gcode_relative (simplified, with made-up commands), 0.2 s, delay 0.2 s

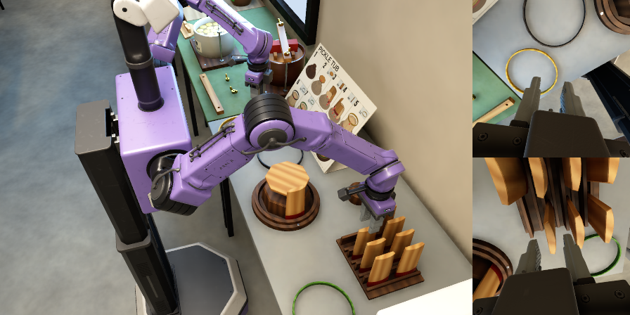R 555 -338 172, 0 -8 -100, 5 -100 8, 34. L 392 177 251, 0 0 -100, -67 -74 0, 30. Base. Camera 101 -835 1084, 13 67 -73, 97 -24 -5

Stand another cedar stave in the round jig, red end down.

T1 G91 G1 X-0.1 Y-1.5 Z-15.4 A-0.4 B-0.3 C0.0 S33.6
